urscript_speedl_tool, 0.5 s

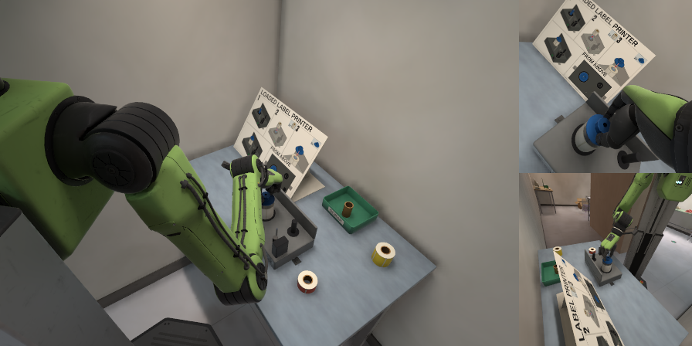R 28 717 659, 0 100 0, 67 0 75, 15, tips 14 26 125, 15 67 126, 7 44 67, -10 41 59. Base. Camera 859, 1 68 73, 100 -1 0

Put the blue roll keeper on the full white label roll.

speedl(in_tool([-0.002, 0.000, 0.023, 0.00, 0.00, -0.04]), a=5)
rq_move(255)
set_thumb([0.000, 0.000, 0.000])
set_index([0.000, 0.000, 0.000])
set_middle([0.000, 0.000, 0.000])
set_ring([0.000, 0.000, 0.000])
set_base([0.000, 0.000, 0.000])
